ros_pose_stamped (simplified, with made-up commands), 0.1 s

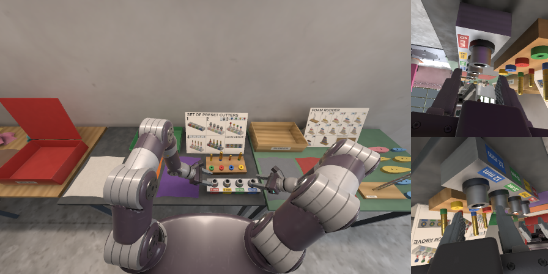R 350 -289 105, 43 60 -67, -82 57 -1, 47. L 359 -25 113, 5 -76 -64, 100 4 3, 52. Base. Head 0 48. Camera 20 -2 838, 67 0 -74, 0 -100 0
right_pose: {position: {x: 0.3495, y: -0.2890, z: 0.1047}, orientation: {x: -0.426, y: 0.809, z: 0.183, w: 0.361}}
right_gripper: {position: 0.0473}
left_pose: {position: {x: 0.3586, y: -0.0251, z: 0.1126}, orientation: {x: 0.634, y: 0.648, z: -0.282, w: 0.314}}
left_gripper: {position: 0.0520}
base: {forward: 0.0000, left: 0.0000, turn_left: 0.000}
head: {pan: -0.001, tilt: 0.837}

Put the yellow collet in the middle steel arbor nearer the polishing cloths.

right_pose: {position: {x: 0.3500, y: -0.2933, z: 0.1140}, orientation: {x: -0.462, y: 0.796, z: 0.170, w: 0.351}}
left_pose: {position: {x: 0.3617, y: -0.0033, z: 0.1261}, orientation: {x: 0.691, y: 0.603, z: -0.254, w: 0.308}}
